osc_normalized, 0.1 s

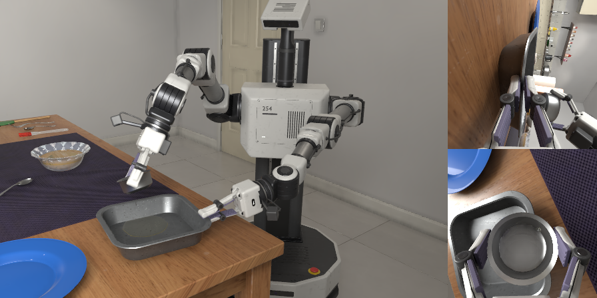R 790 -369 99, 41 -35 -84, -88 -38 -27, 82. L 832 -180 44, 56 -81 -20, 12 -16 98, 5. Camera 1688 -39 474, -95 -11 -30, -12 99 1

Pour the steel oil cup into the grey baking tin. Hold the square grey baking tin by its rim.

[-0.056, -0.083, -0.011, -0.091, 0.049, -0.022, -0.50, 0.000, 0.000, 0.000, 0.000, 0.000, 0.000, 0.99]
